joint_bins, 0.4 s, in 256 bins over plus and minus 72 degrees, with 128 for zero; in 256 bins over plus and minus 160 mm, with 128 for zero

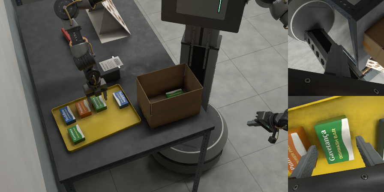R joints 73 58 -124 98 -40 -14 -97, 397 -434 42, 3 4 -100, -68 73 1, 72. L joints 48 56 -81 85 -61 24 110, 367 318 83, -27 -64 -72, 7 -76 65, 0. Torso joints 874. Base. Camera 1387 128 1397, -61 -19 -77, -28 96 -2

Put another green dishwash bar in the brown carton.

125 126 128 124 131 128 127 168 128 128 128 128 128 128 128 0 128 128 128 128
